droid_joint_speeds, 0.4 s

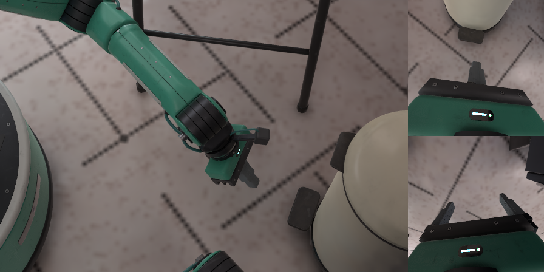R joints 63 24 -78 76 -114 85 -130, 655 -124 150, 0 0 -100, 0 -100 0, 110. L joints 38 26 -50 89 -151 69 -149, 692 134 142, 51 -15 -85, -25 -97 2, 0. Torso joints 7. Camera 655 -332 1281, -6 44 -90, 99 14 0

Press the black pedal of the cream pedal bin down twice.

[0.00, 0.00, 0.00, 0.00, 0.00, 0.00, 0.00, 0.00, 0.02, -0.04, -0.03, -0.06, -0.05, -0.07, -0.02, 1.00, 0.000]
